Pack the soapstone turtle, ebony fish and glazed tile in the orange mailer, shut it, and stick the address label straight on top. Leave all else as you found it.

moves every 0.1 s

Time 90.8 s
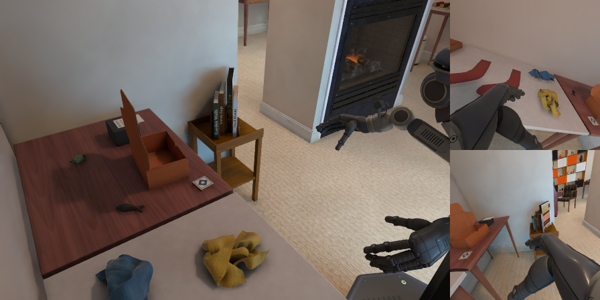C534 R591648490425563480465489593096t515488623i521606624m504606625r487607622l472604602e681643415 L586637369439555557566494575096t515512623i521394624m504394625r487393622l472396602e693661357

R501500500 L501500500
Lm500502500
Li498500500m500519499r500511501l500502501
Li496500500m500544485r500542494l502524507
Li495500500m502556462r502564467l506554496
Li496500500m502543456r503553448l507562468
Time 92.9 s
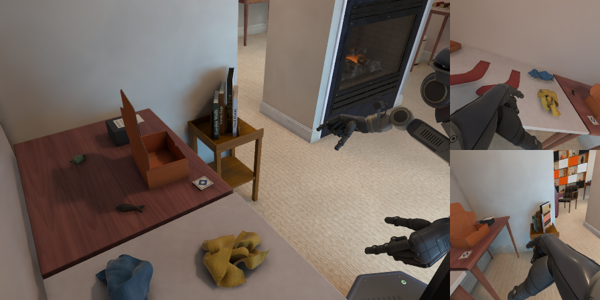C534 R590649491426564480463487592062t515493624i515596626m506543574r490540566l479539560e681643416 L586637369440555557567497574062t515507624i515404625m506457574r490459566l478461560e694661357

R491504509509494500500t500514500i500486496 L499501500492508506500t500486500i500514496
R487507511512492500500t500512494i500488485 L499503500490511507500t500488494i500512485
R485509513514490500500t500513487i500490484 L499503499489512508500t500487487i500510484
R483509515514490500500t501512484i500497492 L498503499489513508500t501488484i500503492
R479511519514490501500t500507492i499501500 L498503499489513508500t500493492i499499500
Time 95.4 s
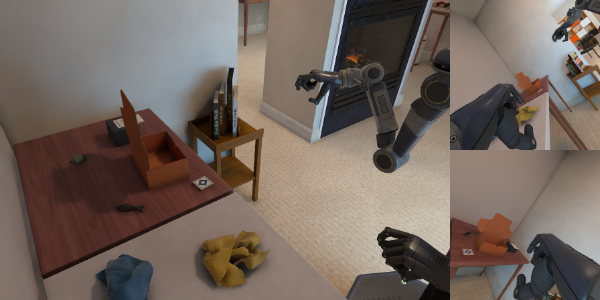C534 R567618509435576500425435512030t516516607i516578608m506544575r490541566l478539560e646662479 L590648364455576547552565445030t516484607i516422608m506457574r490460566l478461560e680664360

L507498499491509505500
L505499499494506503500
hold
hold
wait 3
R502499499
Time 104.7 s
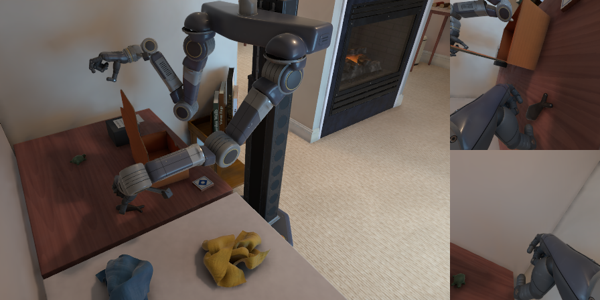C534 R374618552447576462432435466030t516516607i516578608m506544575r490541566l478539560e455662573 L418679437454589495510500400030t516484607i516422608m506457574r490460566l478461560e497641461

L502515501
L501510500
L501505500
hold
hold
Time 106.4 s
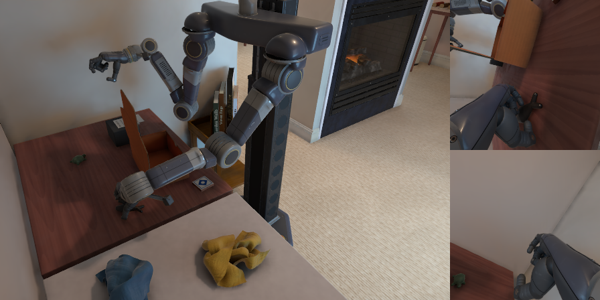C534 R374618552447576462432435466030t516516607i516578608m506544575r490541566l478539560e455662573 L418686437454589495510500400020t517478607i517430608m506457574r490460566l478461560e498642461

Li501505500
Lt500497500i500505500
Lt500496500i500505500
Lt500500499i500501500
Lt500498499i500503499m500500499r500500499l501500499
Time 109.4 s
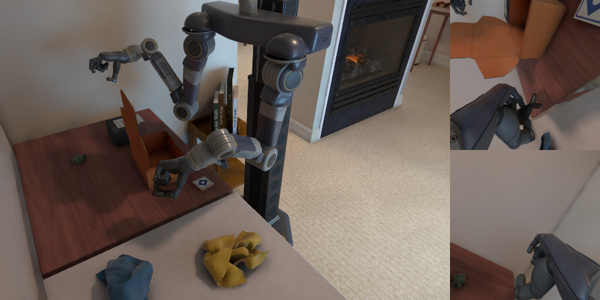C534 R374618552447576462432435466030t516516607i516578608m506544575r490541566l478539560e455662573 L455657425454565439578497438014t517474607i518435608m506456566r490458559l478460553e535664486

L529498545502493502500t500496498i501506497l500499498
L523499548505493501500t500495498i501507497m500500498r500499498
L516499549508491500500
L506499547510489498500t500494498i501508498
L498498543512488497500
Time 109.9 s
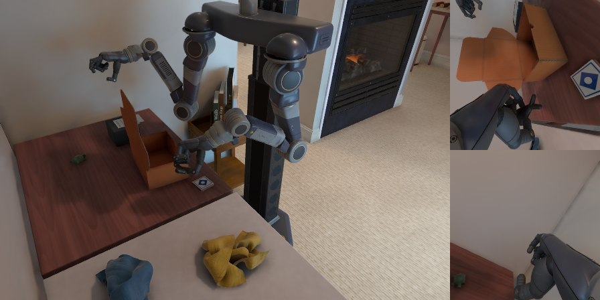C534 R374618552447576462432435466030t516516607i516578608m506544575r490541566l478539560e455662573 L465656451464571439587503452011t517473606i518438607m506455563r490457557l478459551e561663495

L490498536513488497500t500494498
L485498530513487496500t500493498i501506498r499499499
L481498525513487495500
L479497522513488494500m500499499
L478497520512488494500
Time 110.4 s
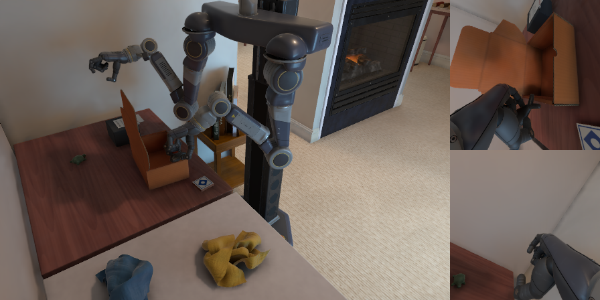C534 R374618552447576462432435466030t516516607i516578608m506544575r490541566l478539560e455662573 L457656468483586452596504474010t517471607i518437608m506455563r490457556l478459551e544665488

L477498520511487493500t501495497
L477498520511487492500t500498498i500504498
L479499519510488492500t500499499i500503499m500501502r500501501l501500501e457490505
L483500516508490494500m500501503r500501502
L487501512506493496500i501504499l501501502
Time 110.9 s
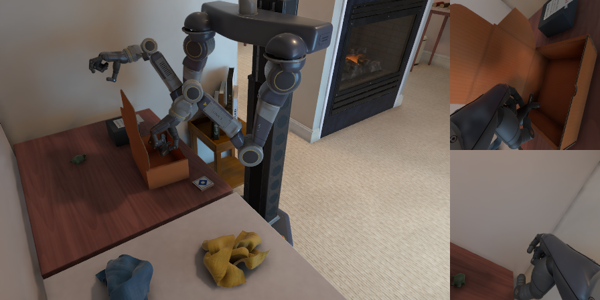C534 R374618552447576462432435466030t516516607i516578608m506544575r490541566l478539560e455662573 L446656478505594467600494496011t518471607i518436608m506455564r490457557l478459552e521661489

L494501506504496498500m500500502r500501502
Li501505498
L501500500500500500500
hold
hold
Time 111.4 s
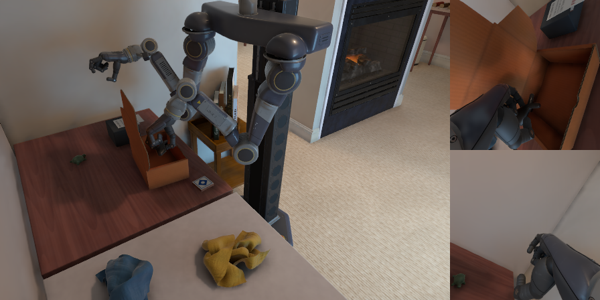C534 R374618552447576462432435466030t516516607i516578608m506544575r490541566l478539560e455662573 L444657480508595471600491500011t518472607i518437608m506455566r490458559l478460553e518660489

L502509500
L502520500
L502528499500500501500
L502530499
L502531500
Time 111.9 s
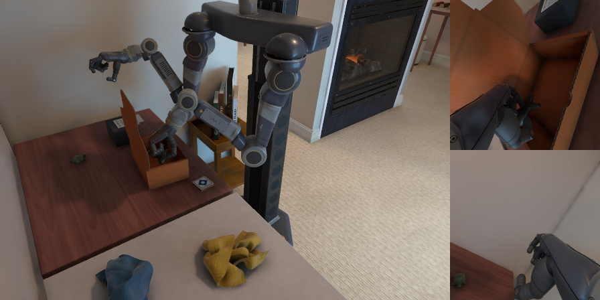C534 R374618552447576462432435466030t516516607i516578608m506544575r490541566l478539560e455662573 L444668480508595471600492500011t518472607i518437608m506455566r490458559l478460553e527663489

L501530501
L501529500
L501527500
L501521500
L501513500
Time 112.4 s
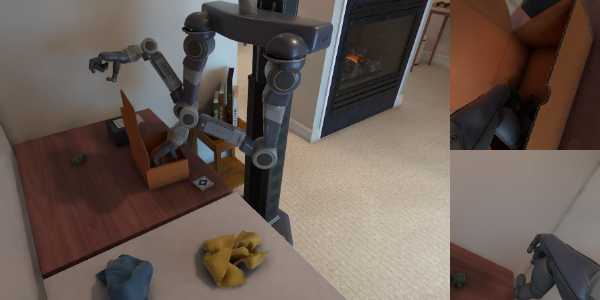C534 R374618552447576462432435466030t516516607i516578608m506544575r490541566l478539560e455662573 L444683480508595471600492500011t518472607i518437608m506455566r490458559l478460553e535664489

L501505500
hold
hold
R500504496502496502500 L501498500i500502499
R499508492504492504500 L501497500t499500500i500501500
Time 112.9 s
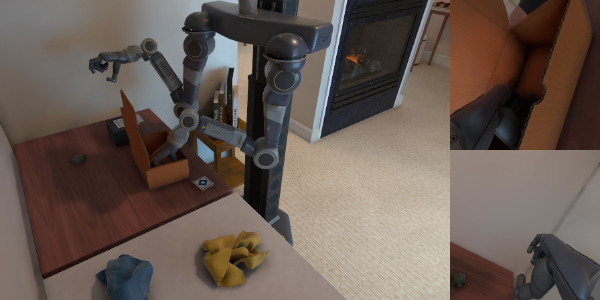C534 R374619551447576462434435463030t516516607i516578608m506544575r490541566l478539560e456662573 L444684480507595471600492500011t518472607i518437608m506455566r490458559l478460553e536664489

R497513487506489505500 Lt500502500i500499500
R495517484507486506500 Lt500503501i500497500
R494520481507485507500 Lt500505501i500496499
R494521480507485507500 L501497500t499508499i499491499m500500502r500500502l500500502
R495521480507485507500 L502488500t498510501i499489500m500501505l500501504
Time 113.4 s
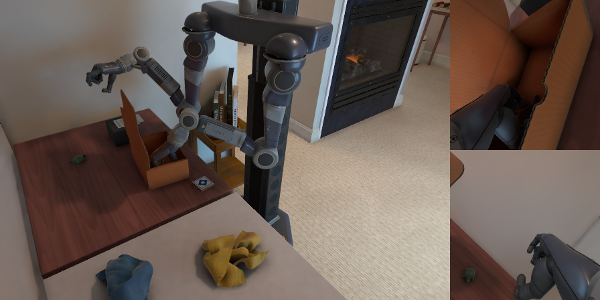C534 R370628542449575458453434441030t516516607i516578608m506544575r490541566l478539560e458663572 L444683480507595471600492500019t517477608i517432608m506455566r490458559l478460554e536664489

R495520480507485507500 L502477500t498507500m500500505
R494519482508485507500 L502466500499500502500t499503500i499495500m500501505r500500502l501501504
R495517485508485507500 L502459499499500505500m500500504r500500502l501500502
R496516486508484507500 L506458497498501508500
R496515486507485507500 L510461492498501510500r500500502l500500501
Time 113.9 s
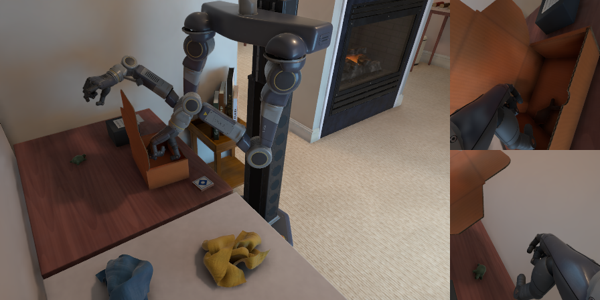C534 R367639533452574454482440422030t516516607i516578608m506544575r490541566l478539560e454662573 L444665479500595469600500499029t516484607i516422608m506456574r490458563l479461558e530664489

R496514487507485507500 L516473483498502510500r500500502
R496514487508485507500 L520486474498502509500
R496514487508485507500 L522496463498502511500
R496515487508485506500 L522500453498501513500r500501501
R496515486508485506500 L524503450497500515500
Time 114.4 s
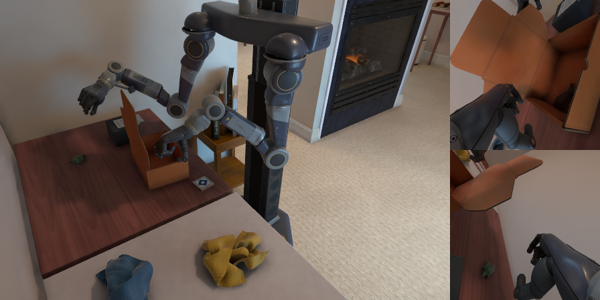C534 R364648525456575451513451413030t516516607i516578608m506544575r490541566l478539560e445659574 L454658463480592466598520496029t516483607i516422608m506456574r490459565l478461559e546665489

R495516485507486507500 L525505453496499516500
R495518484507486507500 L522504462497499513500r500501501
R495519483508485507500 L517503473498499509500
R494521482508485507500 L509502486
R493522480508485507500
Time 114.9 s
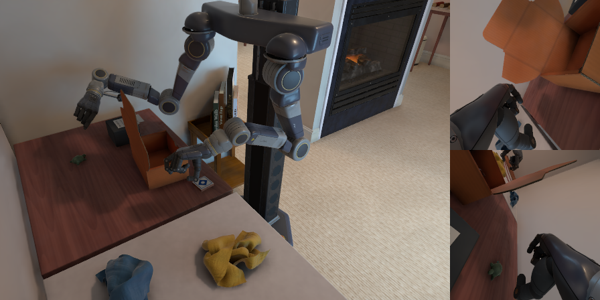C534 R361658516460577450542467415030t516516607i516578608m506544575r490541566l478539560e436654574 L463659445463585462592538495029t516483607i516422608m506456574r490460566l478461559e563662497

R493523479508486507500
R493524478508486507500
R494523479508485507500 L501499500
R495521481508485507500
R495517484508486507500
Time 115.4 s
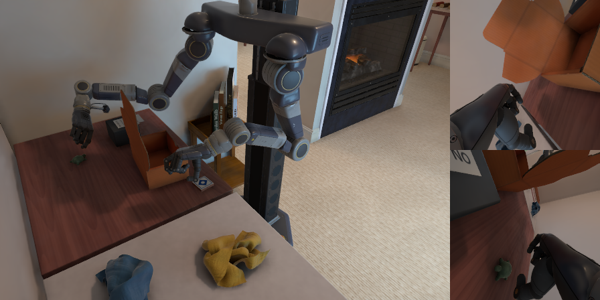C534 R357671505464579451568486428030t516516607i516578608m506544575r490541566l478539560e425647570 L462659445463585461592538495029t516483607i516422608m506456574r490460566l478461559e563662497

R496513487507486507500
R498508492506488506500
R500504496505491504500
R501501499503495502500
hold
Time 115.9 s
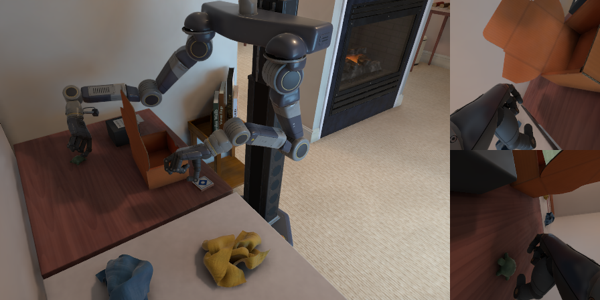C534 R356676501466581452581500442030t516516607i516578608m506544575r490541566l478539560e419640566 L462659445463585461592538495029t516483607i516422608m506456574r490460566l478461559e563662497

hold
hold
Lt501501501i500499502m500500501
Lt502505508i500493510m500499512r500501505l501500501
Lt503514515i502483516m498486535r499499524l501502514
Lt499522515i503478514m498463547r498473550l499490538
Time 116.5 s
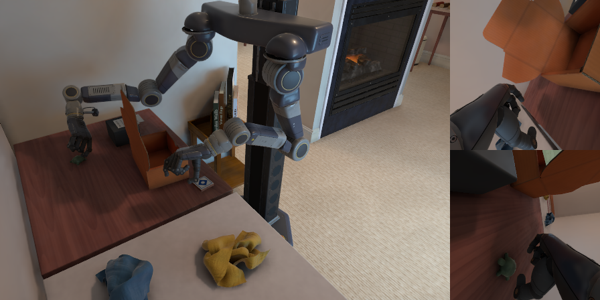C534 R356676501466581452581500441030t516516607i516578608m506544575r490541566l478539560e419641566 L462659445463585461592538495047t518492619i516410621m505452597r489462581l479463567e563662497

Lt497523508i504483507m498443538r496443550l494459547
Lt499515502i504492502m500456518r499440531l492438530
Lt499506499i503495499m500474502r499456507l494447508
Lt500502499m500487499r501483498l498470494
Lr500491499l500489495
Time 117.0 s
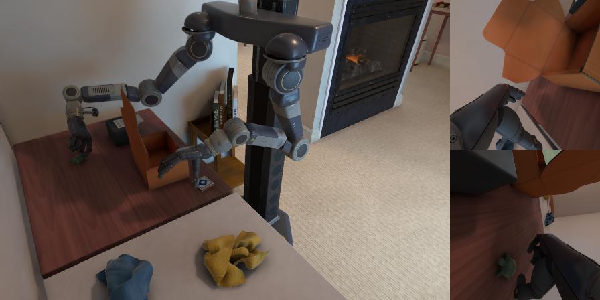C534 R356676501466581452581500441030t516516607i516578608m506544575r490541566l478539560e419641566 L462659445463585461592538495096t515511623i521397625m504396625r488397622l472399604e563662497

Ll500495497
Lt500501500r500497500
hold
hold
hold
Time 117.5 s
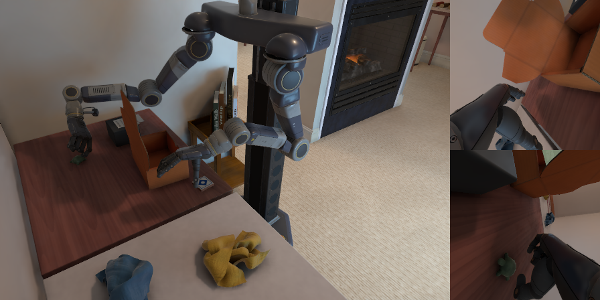C534 R356676501466581452581500441030t516516607i516578608m506544575r490541566l478539560e419641566 L462659445463585461592538495096t515512623i521397625m504394625r488393622l472398603e563662497

R500499504500500501500
R499499509
R496499511500499501500
R494499509
R496499505500499500500
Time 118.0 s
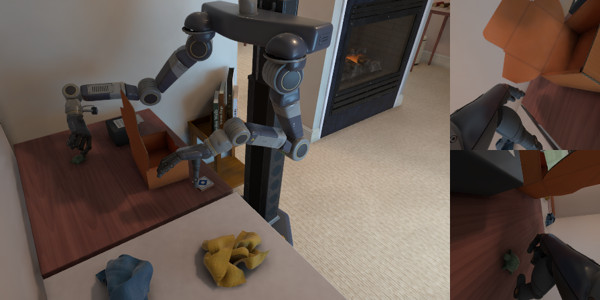C534 R353676505466581452582501442030t516516607i516578608m506544575r490541566l478539560e418640568 L462659445463585461592538495096t515512623i521397625m504394625r488393622l472398603e563662497

R500499502 L501500500
hold
hold
R501507500
R500515500
R500518500
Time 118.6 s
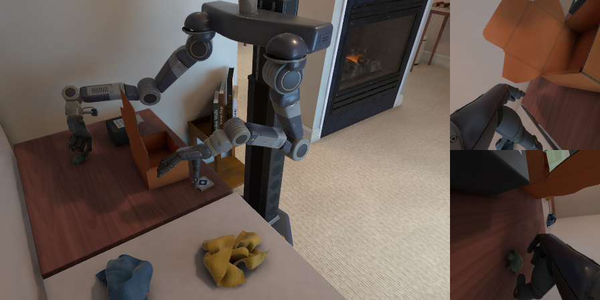C534 R353679505466581452582500443030t516516607i516578608m506544575r490541566l478539560e418639567 L462659445463585461592538495096t515512623i521397625m504394625r488393622l472398603e563662497

R501517500
R502514500
R501510500
hold
hold
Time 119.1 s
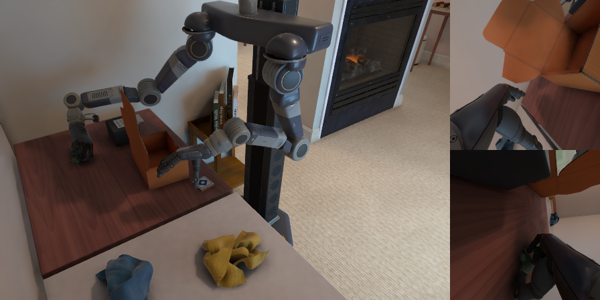C534 R353686505466581452582500443030t516516607i516578608m506544575r490541566l478539560e418640566 L463659445463585461592538495096t515512623i521397625m504394625r488393622l472398603e563662497

R501501500500500499500t500499500
hold
Ri499500499
Rt501502499i500496499
Rt501504500i500495500
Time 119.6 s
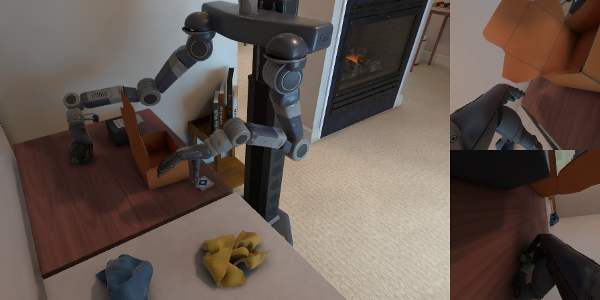C534 R353686505466581452582500443029t515516607i516578607m506544575r490541566l478539560e418639566 L463659445463585461592538495096t515512623i521397625m504394625r488393622l472398603e563662497

Rt501505499
Rt501505500i500495501
Ri501495500
R501500501t501502500i501495500
Ri500499500
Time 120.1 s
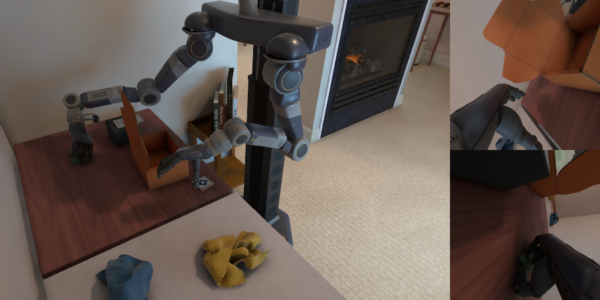C534 R353686505467581452582500443020t516522606i517571608m506544575r490541566l478539560e418639566 L463659445463585461592538496096t515512623i521397625m504394625r488393622l472398603e563662497

Rt500499499i500498499m500500499r500500499l501500499
Rt500502499i501496498m500500497r500500497l501500498
Rt500504499i501494498l501500497
Rm500500497r500500497
Rt501505499i501494499m500500497r500500497l501500497
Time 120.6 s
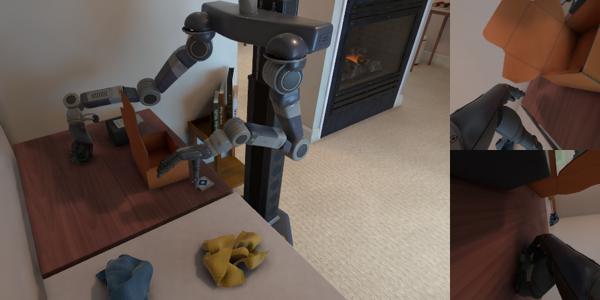C534 R353686505467581452582500443019t516522606i517570607m506544571r490540563l479539557e418639566 L462659445463585461592538495096t515512623i521397625m504394625r488393622l472398603e563662497

Rm500500497r500500497
Rm500500497r500500497l501500498
Rt500505499i501493498m500500497r500500497l500500498
R501499500m500500497l500500498 L501499500500500501500
R501489500499501500500e500500505 L504496498500502504500
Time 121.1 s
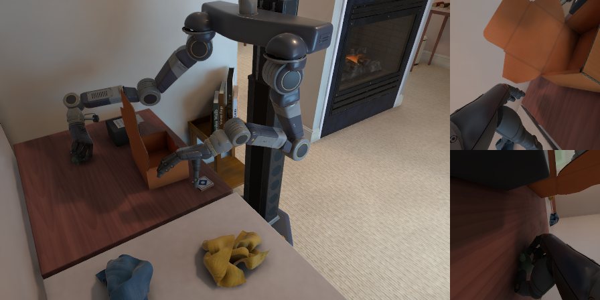C534 R353685505467581452582500443019t517523606i517570608m506544566r490540559l479539553e418639566 L462659445462584462592539495096t515512623i521397625m504394625r488393622l472398603e563662497

R501477500499502499500t500504499i501494498m500500497r500501498l500501498 L508490495501504507500
R502463501497505497500t500502499i501496499 L513483491502505511500
R502453501494510494500t499501499m500501499l500501500 L515479489503506513500
R504450502492512491500t499502499m500501501r500501500 L515479489503505512500
R505450504492512491500t499503499i500495498 L513482491503504510500
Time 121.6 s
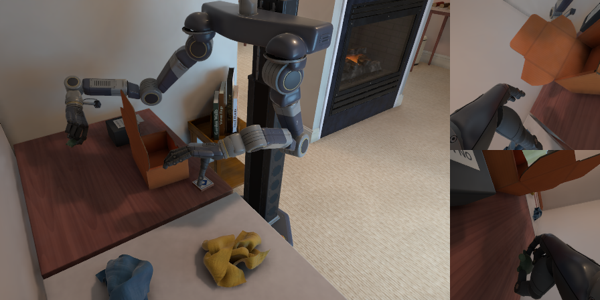C534 R354663506468580449571486431019t517523606i517570608m506545565r490541558l479540553e419641570 L468649440443576469581557489096t515512623i521397625m504393625r488393622l472398603e564661500

R507450505492512491500m500500499r499502499l500501499 L508489495
R509451505492512491500t500504499i501494498
R511452505492513491500t500505499i501493498m500500498e505505506
R512452505492513491500
R513452504492512491500t500505498r500500499
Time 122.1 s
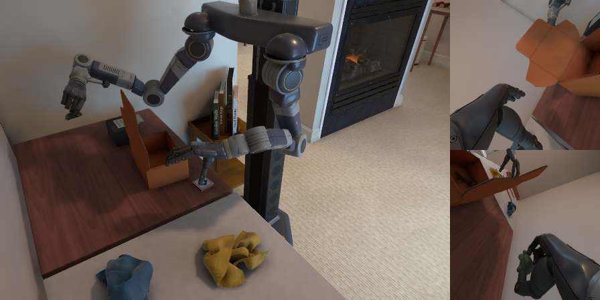C534 R359637508468578446549465421019t517523607i517570608m506545563r490543557l478541552e422643572 L469648439440575471580559489096t515512623i521397625m504393625r488393622l472398603e562662500

R512454503492512491500i501493497
R510463502494510493500
R507474501496507495500
R504486500497504498500
hold
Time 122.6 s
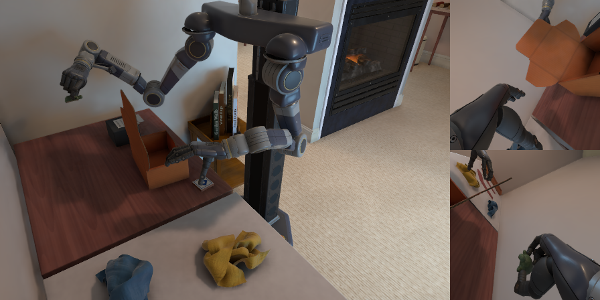C534 R362623509468576443534454418019t517523607i517570608m506545563r490543556l478541551e422644572 L469648439441575471580559489096t515512623i521397625m504393625r488393622l472398603e562662500

hold
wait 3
R502500500
hold
hold
hold
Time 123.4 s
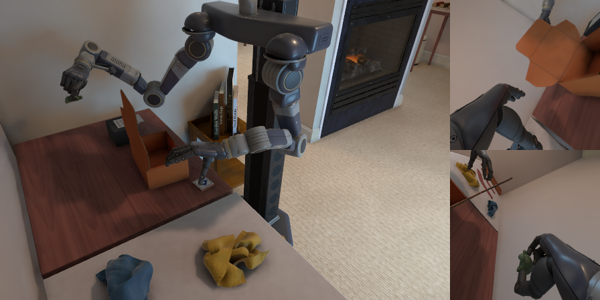C534 R363623509468576443534454418019t517523607i517570608m506545563r490543556l478541551e422644572 L469648439441575471580559489096t515512623i521397625m504393625r488393622l472398603e562662500

B498503498
B492510492
L502499500500500501500 B484520483
R506496500500500500500 L505499500 B476531475
B469539468
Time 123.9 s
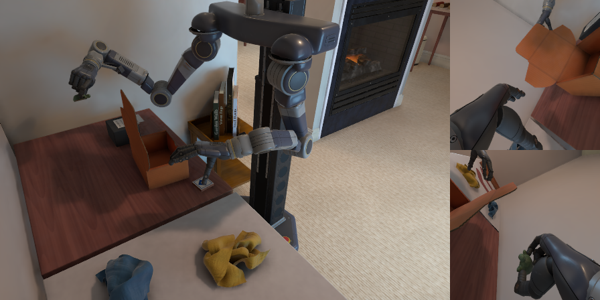C534 R370623515466576445530453417019t517523607i517570608m506545563r490543556l478541551e434644575 L474648441439575473579559485096t515512623i521397625m504393625r488393622l472398603e571662497

Rt499504498i501494497 B465545463
Rt499502499i501496498 B463548461
Rt499501499m500500501r500500501l501500501 B463549461
Rm500500502r500499502 B465546462
Rm500500503l501499502 B468541466
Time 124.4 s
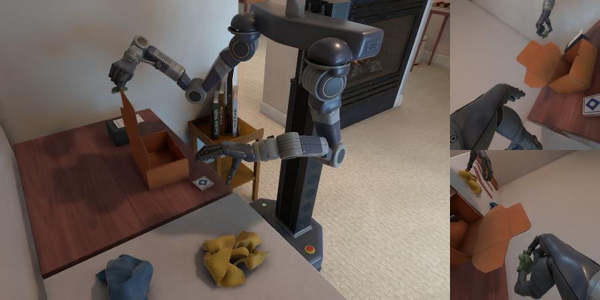C534 R401623530458576450518453413019t517523606i517570608m506545564r490542557l479541552e471644580 L492648442435574483576560474096t515512623i521397625m504393625r488393622l472398603e595662484

Rr500499502 B474534472
B481525479
R498501501 B489514488
hold
hold
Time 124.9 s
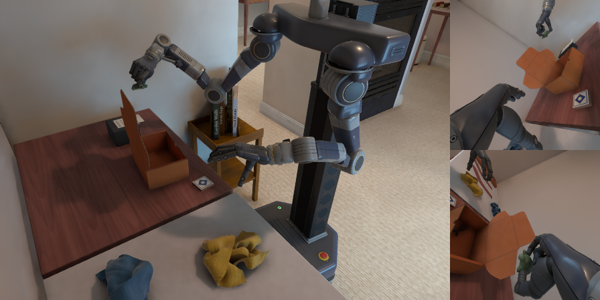C534 R415622535454576453512454412019t517523606i517570608m506545566r490541559l479540553e488644581 L501648441434574487574560469096t515512623i521397625m504393625r488393622l472398603e606662476

hold
hold
hold
hold
hold
